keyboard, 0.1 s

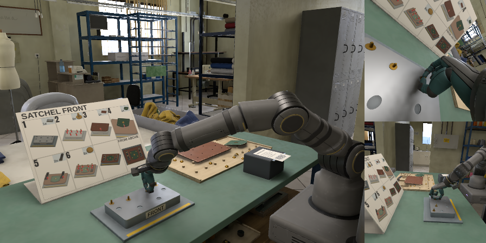R -108 413 786, -3 100 6, -40 -7 91, 0, tips 15 31 90, 16 45 92, 5 36 56. Base. Camera 450, 0 24 97, 100 1 0

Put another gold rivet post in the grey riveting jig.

> a1 f1 middle 0 0 1
